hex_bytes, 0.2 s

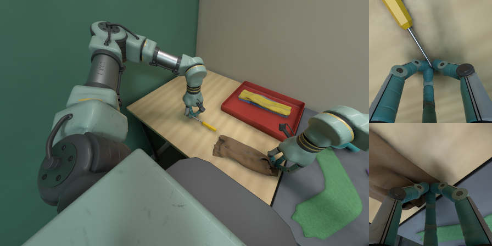R 359 467 183, 0 100 1, 91 0 -42, 3, tips 0 -12 147, 7 4 146, -7 4 146. L 38 467 443, 0 100 0, -62 0 -79, 3, tips 0 12 146, 7 -7 145, -2 -6 143. Base. Camera 482, 0 77 64, 100 0 0

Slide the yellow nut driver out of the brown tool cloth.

800800800800800800FD98008008008008008008008008007647F7803800800800CF4800800800800800800800800800800800800
